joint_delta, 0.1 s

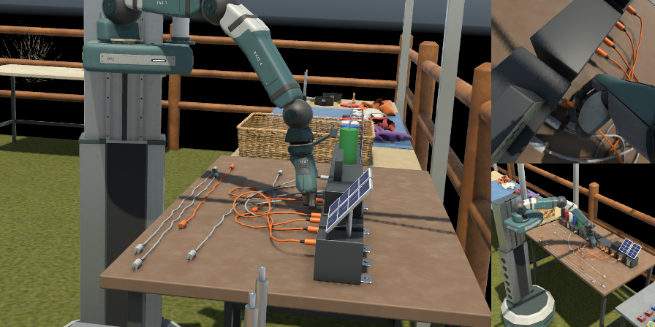R joints -50 82 60 28 70, 441 505 26, -47 31 -82, 81 -20 -55, 0, tips 18 36 105, 19 56 107, 7 45 62. Torso joints 839. Base. Camera 2174 81 498, -97 14 -21, 13 99 4

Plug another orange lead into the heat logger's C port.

R499501496502500499t504520488i505481486m500500500 B500500500
